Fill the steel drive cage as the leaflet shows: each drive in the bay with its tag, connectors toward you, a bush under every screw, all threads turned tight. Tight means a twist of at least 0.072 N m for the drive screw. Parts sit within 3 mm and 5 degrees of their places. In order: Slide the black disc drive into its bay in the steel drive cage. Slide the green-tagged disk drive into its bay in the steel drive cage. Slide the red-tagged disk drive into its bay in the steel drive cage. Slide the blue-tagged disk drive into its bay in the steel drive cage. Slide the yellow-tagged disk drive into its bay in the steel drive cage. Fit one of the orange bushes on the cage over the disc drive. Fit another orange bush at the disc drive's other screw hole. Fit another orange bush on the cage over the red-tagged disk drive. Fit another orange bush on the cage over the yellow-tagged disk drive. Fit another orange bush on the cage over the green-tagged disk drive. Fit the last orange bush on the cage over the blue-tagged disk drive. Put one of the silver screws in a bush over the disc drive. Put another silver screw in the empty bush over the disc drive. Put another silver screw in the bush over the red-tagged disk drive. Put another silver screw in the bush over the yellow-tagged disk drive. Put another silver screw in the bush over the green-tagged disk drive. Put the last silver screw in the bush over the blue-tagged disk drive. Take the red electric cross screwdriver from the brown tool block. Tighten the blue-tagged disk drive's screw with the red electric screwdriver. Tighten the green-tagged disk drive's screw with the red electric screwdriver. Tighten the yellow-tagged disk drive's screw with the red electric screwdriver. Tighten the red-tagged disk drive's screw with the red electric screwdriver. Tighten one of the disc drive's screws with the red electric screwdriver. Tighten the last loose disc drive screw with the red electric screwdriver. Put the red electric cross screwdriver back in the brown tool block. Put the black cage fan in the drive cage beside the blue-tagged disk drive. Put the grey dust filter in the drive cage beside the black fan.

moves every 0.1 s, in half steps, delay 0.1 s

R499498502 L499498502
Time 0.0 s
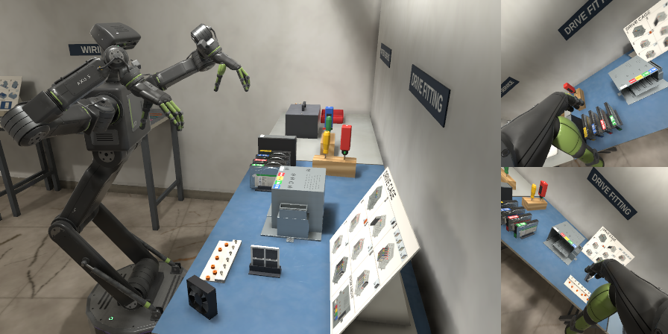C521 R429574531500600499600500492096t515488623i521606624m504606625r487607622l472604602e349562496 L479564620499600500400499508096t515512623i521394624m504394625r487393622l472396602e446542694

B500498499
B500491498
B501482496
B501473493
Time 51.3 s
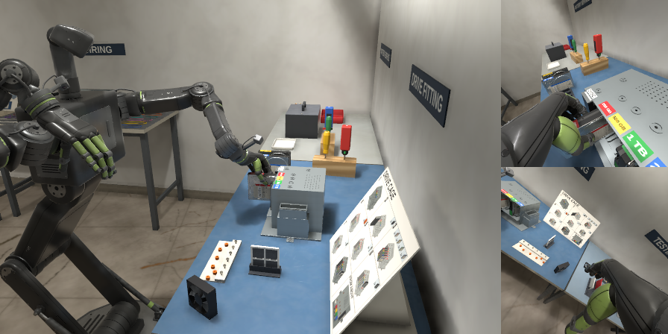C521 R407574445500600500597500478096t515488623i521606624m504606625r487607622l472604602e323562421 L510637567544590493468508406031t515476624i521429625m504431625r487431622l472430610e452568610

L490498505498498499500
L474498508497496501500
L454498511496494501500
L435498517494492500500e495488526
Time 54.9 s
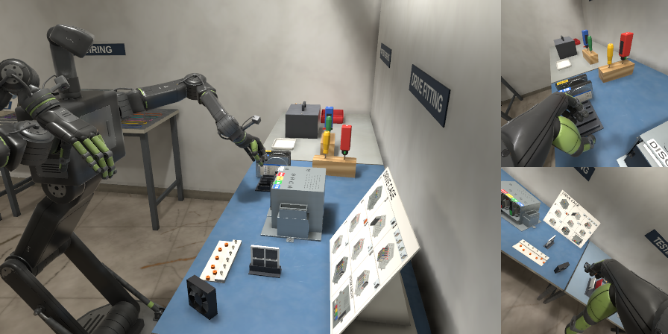C521 R407574445500600500597500478096t515488623i521606624m504606625r487607622l472604602e323562422 L508631608544589490474501403034t515478624i521429625m504429625r487429622l472427610e439563646

L507482606502502501500
L508482609
L508482609501502498500
L508488604
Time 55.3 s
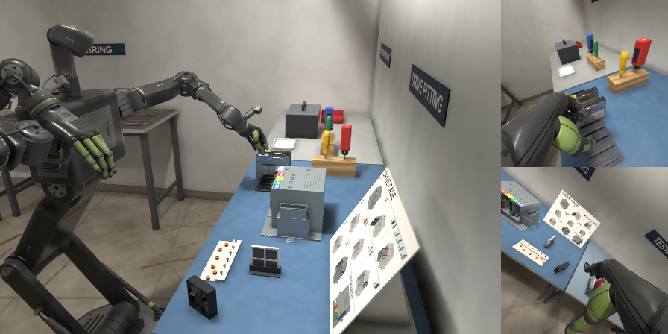C521 R407574445500600500598500478096t515488623i521606624m504606625r487607622l472604602e323562422 L510628629543590490473502404034t515478624i521429625m504429625r487429622l472427610e430563657

L506508593502502501500
L504526573502502501500
L501534545
L500532517
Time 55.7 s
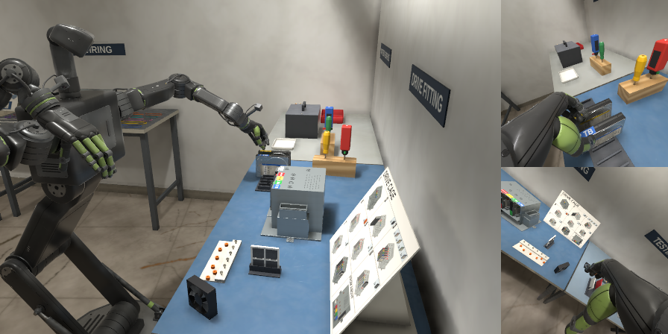C521 R407573445500600500598500478096t515488623i521606624m504606625r487607622l472604602e323562422 L511631647543590490471502404034t515478624i521429625m504429625r487429622l472427610e421566665

L501518503
hold
L498498499
hold
hold
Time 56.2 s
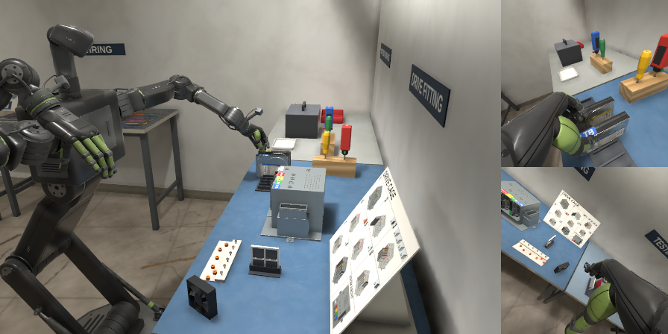C521 R407574445500600500598500478096t515488623i521606624m504606625r487607622l472604602e323562422 L511635648543590490471503404034t515478624i521429625m504429625r487429622l472427610e421568666

hold
L499498497
hold
hold
L498498499
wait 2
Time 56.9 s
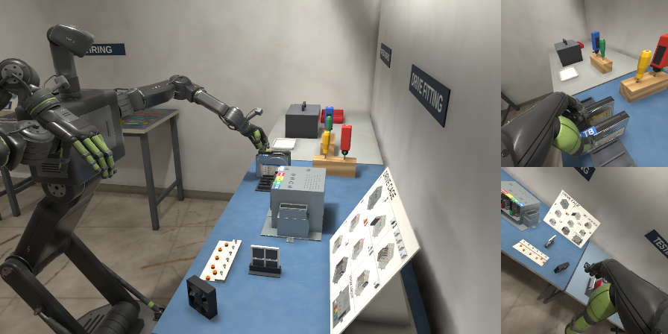C521 R407573445500600500598500478096t515488623i521606624m504606625r487607622l472604602e323562422 L511635648543590490471503404034t515478624i521429625m504429625r487429622l472427610e421568665

L505508498
L514520496498500499500
L518528496
L519532494
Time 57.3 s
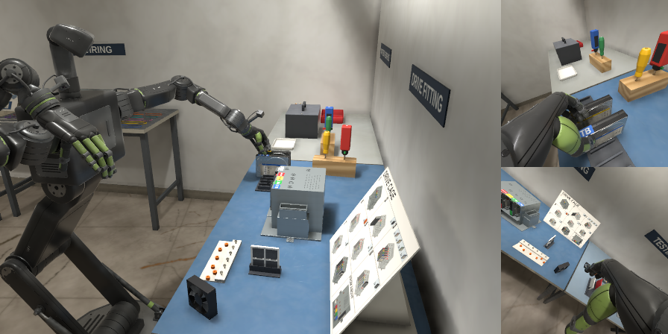C521 R407573445500600500598500478096t515488623i521606624m504606625r487607622l472604602e323562422 L514639647543590489471502404034t515478624i521429625m504429625r487429622l472427610e424569663

L519536494
L517536495
L511530498r501499500
L509522499
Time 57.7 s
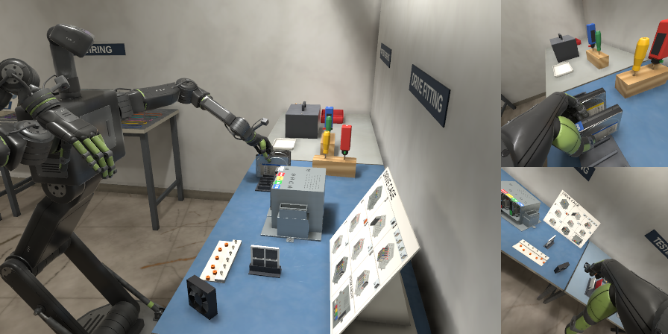C521 R407574445500600500598500478096t515488623i521606624m504606625r487607622l472604602e323562422 L518646646543590489471502404034t515478624i521429625m504429625r487429622l472427610e428571660

L504510499m500499500
hold
hold
Lt500495500i500504500m500505500r500505500l501505500
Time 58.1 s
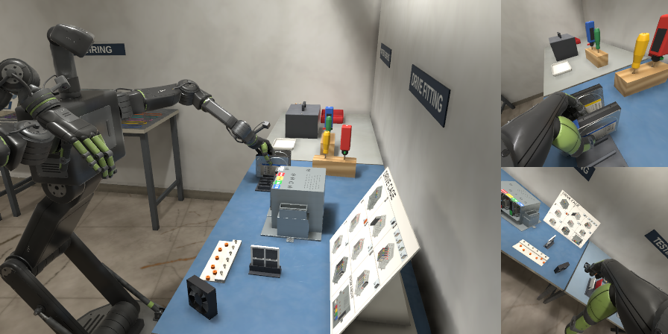C521 R407573445500600500597500478096t515488623i521606624m504606625r487607622l472604602e323562422 L519648646543589489471502404034t515478624i521429625m504428625r488428622l472427610e430572658

L498498499
Lm500505500r500505500l500505500
Lt500496500i500504500m500505500r500505500l500505500
Lm500505500r500505500l500506500
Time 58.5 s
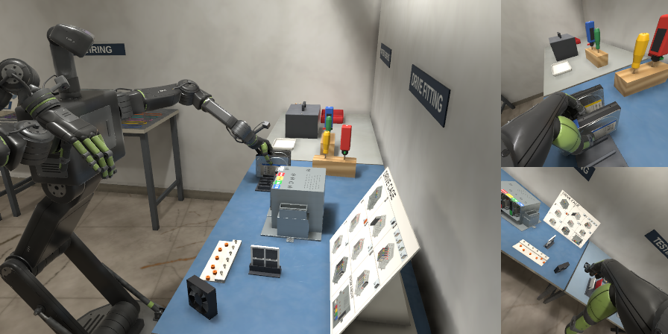C521 R407574445500600500598500478096t515488623i521606624m504606625r487607622l472604602e323562422 L519648646543589489472502404025t515473624i521433625m504434625r488433622l472432610e430572658

Lt500496500i500504500m500505500r500505500l500506500
Lt500496500i500504500m500505500r500506500l500506500
Lt500496500i500504500m500501500r500505500l500506500
Lt500499500i500499500m500501499r500504500l500503500
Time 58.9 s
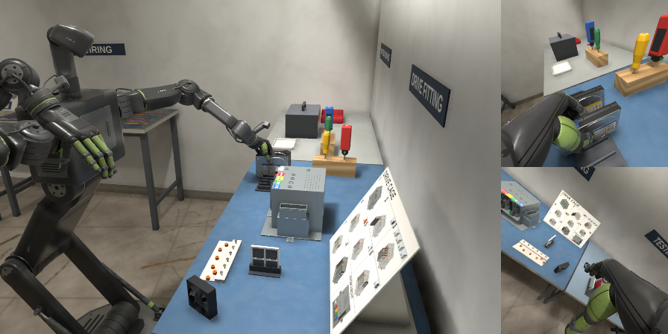C521 R407574445500600500598500478096t515488623i521606624m504606625r487607622l472604602e323562422 L519648646543589489472502404017t515471625i521438625m504439626r488440622l472441610e430572658

Lt501487496i500505498m501504498r500502499
Lt503474490i499511496m501507497r500504498l500499499
Lt504467485i499516494m501510496r500505498
L497488501
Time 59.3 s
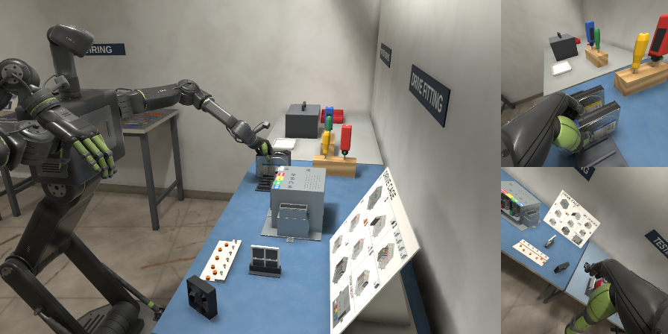C521 R407574445500600500598500478096t515488623i521606624m504606625r487607622l472604602e323562422 L519648646543590489471502404014t516468624i520438625m504439625r487441622l472441609e430572658

L499472502t503469487i500517494m500511496l500501500
L499460502r501505498
L498456499
L496462499
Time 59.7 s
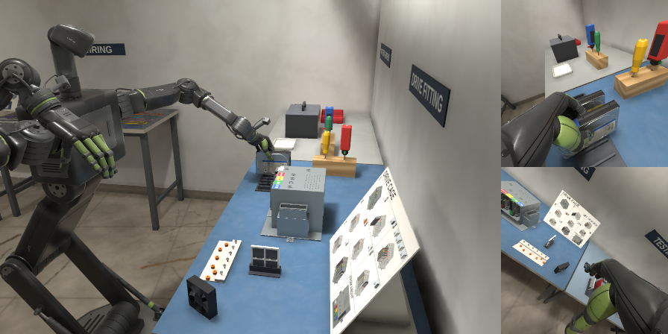C521 R407573445500600499598500478096t515488623i521606624m504606625r487607622l472604602e323562422 L519644646543590489472502404014t516467624i521437625m504440626r488441622l472442609e429571659

L498478499
hold
hold
hold
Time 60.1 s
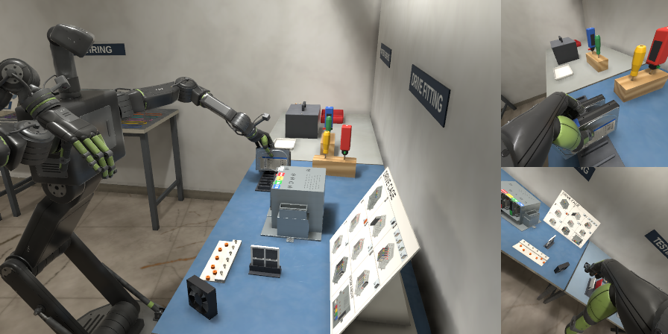C521 R407574445500600499598500478096t515488623i521606624m504606625r487607622l472604602e323562422 L519640646543590489472502404014t516467624i521437625m504440626r488441622l472442609e428570660

L488490487
L476482471t501470486i499518493
L466474452500502500500
L459470437e501484498
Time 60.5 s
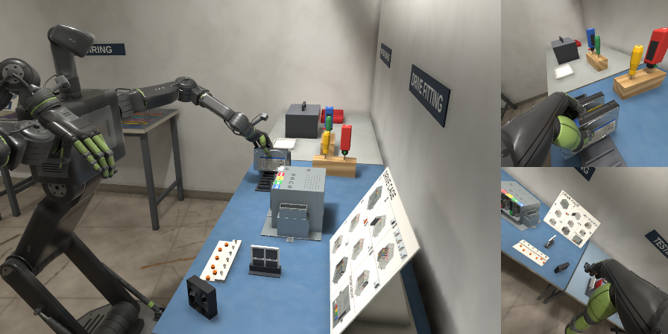C521 R407573445500600499598500478096t515488623i521606624m504606625r487607622l472604602e323562422 L516639642543590489471502404014t516467624i522438625m504440626r488441622l472442609e427569661

L452466426502500501500e508478490
L446464419
L442464416501502503500
L444462417501502503500
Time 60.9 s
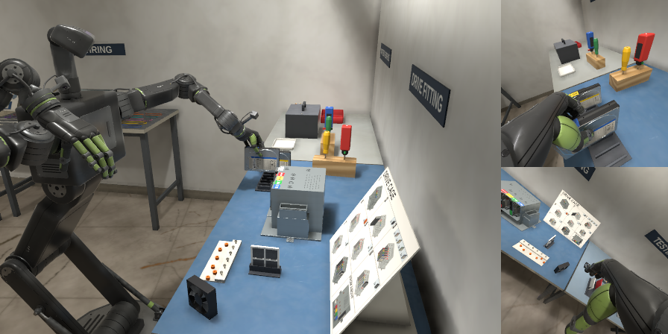C521 R407574445500600499597500478096t515488623i521606624m504606625r487607622l472604602e323562421 L505632626543590490471503404014t516467624i522438625m504440626r488441622l472442609e428566659

L444464419
L444466417502502501500
L449472414503502503500
L454476408e543476437
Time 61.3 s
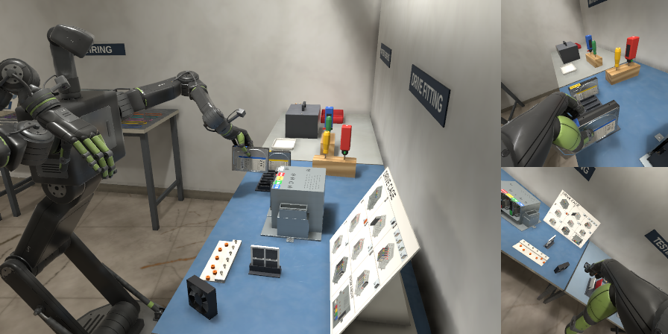C521 R407574445500600499598500478096t515488623i521606624m504606625r487607622l472604602e323562421 L493625608542590491470504405014t516467624i522438625m504440626r488441622l472442609e433562654

L464488403501500503500t500470487m501511495
L474496398
L483506399501502503500
L489510399e541492394
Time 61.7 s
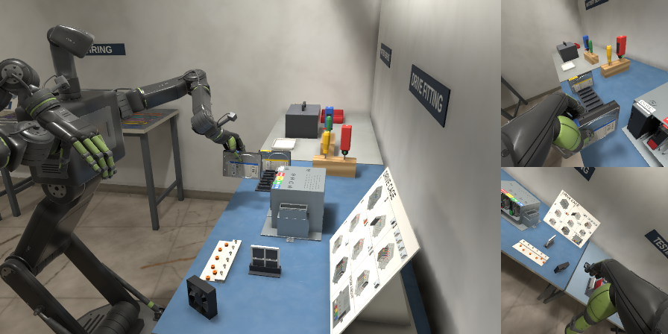C521 R407574445500600500597500478096t515488623i521606624m504606625r487607622l472604602e323562421 L487624586540591492469505405014t516468624i522438625m504440626r488441622l472442609e443559638

L493512400502502501500e534488391
L494512402502502501500e525496392
L492516402501502503500e516498393
L493512404501502503500e507496394
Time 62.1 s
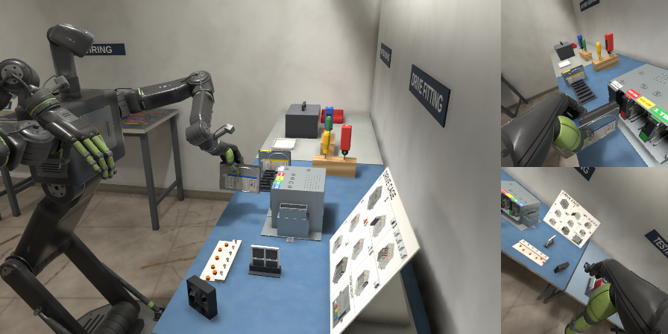C521 R407574445500600500598500478096t515488623i521606624m504606625r487607622l472604602e323562422 L485628564539592494468507406014t516468624i522438625m504440626r488441622l472442609e451558615

L496510414e501502405
L502510429e499514423
L511510455500500500500
L518508479
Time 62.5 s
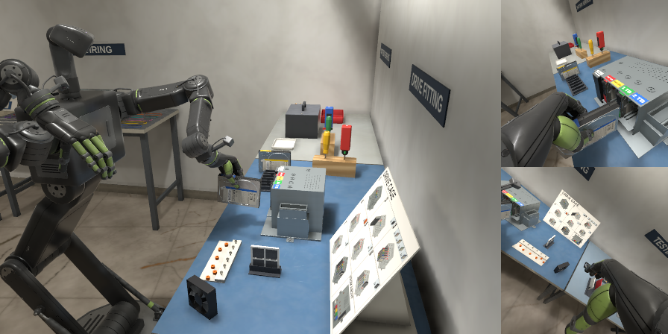C521 R407574445500600500597500478096t515488623i521606624m504606625r487607622l472604602e323562421 L485631546538592494468508406014t516468624i522438625m504440626r488441622l472442609e451559594

L513502494500502500500
hold
hold
hold
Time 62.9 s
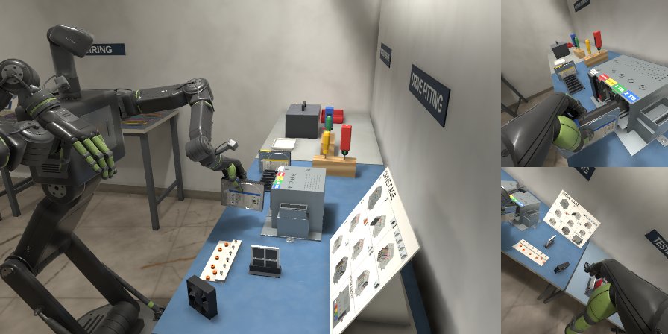C521 R407574445500600500598500478096t515488623i521606624m504606625r487607622l472604602e323562421 L488633544538592494467508406014t516468624i522438625m504440626r488441622l472442609e451561591

hold
hold
L499496504
L498496506
Lt499470487
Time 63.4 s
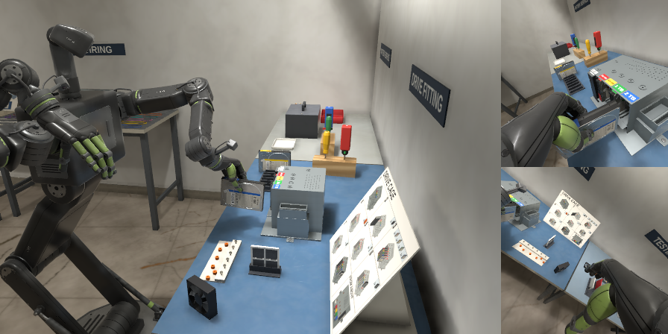C521 R407574445500600500597500478096t515488623i521606624m504606625r487607622l472604602e323562421 L488632544538592494467508406014t516468624i522438625m504440626r488441622l472442609e451561591

hold
hold
L506498502499498497500
L513500500499496497500
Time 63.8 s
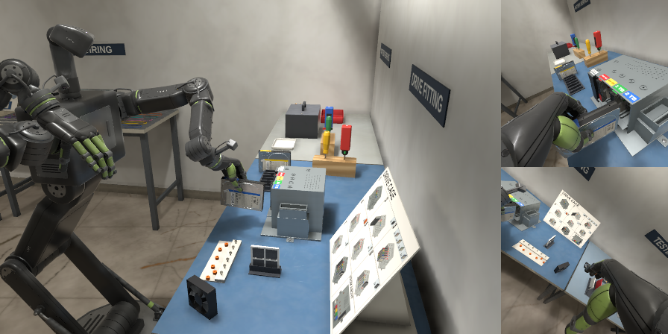C521 R407574445500600500598500478096t515488623i521606624m504606625r487607622l472604602e323562421 L488633544538592494467508406014t515468624i522438625m504440626r488441622l472442609e451561591

L517504500499498497500
L518506498
L511508500499500497500
L506508502499500496500
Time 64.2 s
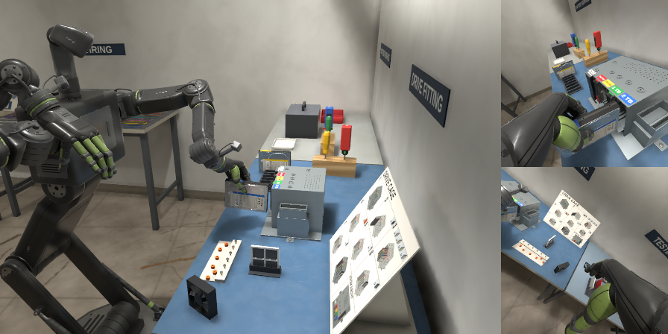C521 R407574445500600500597500478096t515488623i521606624m504606625r487607622l472604602e323562421 L492635543539592494468508405014t515468624i522438625m504440626r488441622l472442609e451563589

L506504502
L508500501
L513498498
L518496498
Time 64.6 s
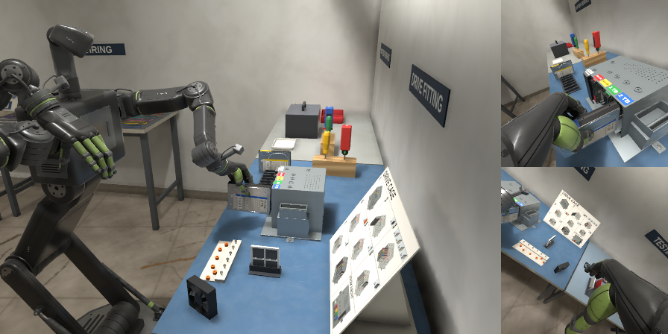C521 R407574445500600500598500478096t515488623i521606624m504606625r487607622l472604602e323562421 L494636543541591494469508405014t515468624i522438625m504440626r488441622l472442609e451564589

L513494498
hold
hold
hold
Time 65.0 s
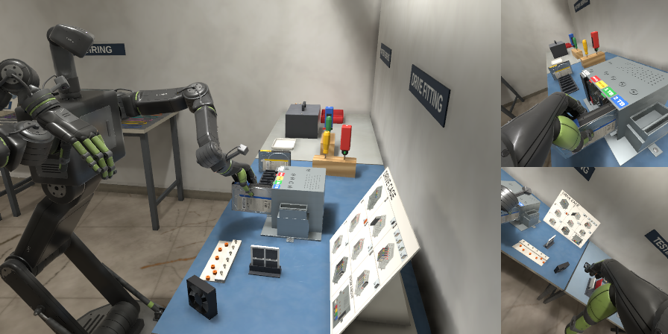C521 R407574445500600500598500478096t515488623i521606624m504606625r487607622l472604602e323562421 L497636543541591494469508405014t515468624i522438625m504440626r488441622l472442609e451565588

hold
hold
L497496501
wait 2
L502496501499502497500
L509498499498502493500
L520498497
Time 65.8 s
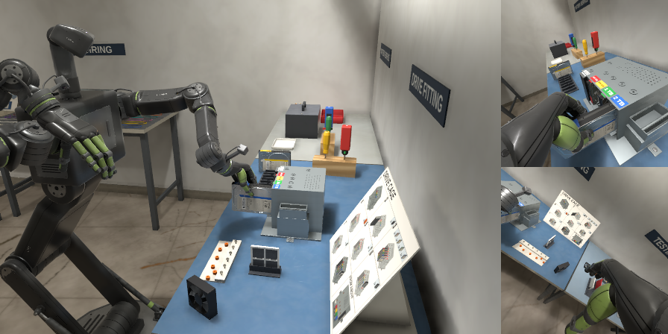C521 R407574445500600500598500478096t515488623i521606624m504606625r487607622l472604602e323562421 L497636542542590493468508405014t515468624i522438625m504440626r488442622l472442609e451565588

L527498495499502496500
L527496497
L524496498499500497500
L513494498
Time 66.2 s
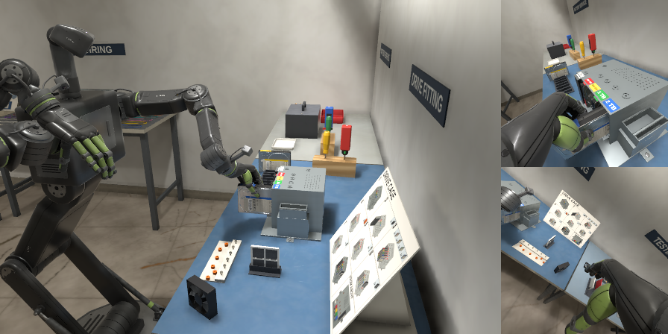C521 R407574445500600500598500478096t515488623i521606624m504606625r487607622l472604602e323562421 L503637541544589493468508406014t515468624i522438625m504440626r488442622l472442609e451566586

hold
hold
hold
L497496501t499484495i499509497m500506498r500502499
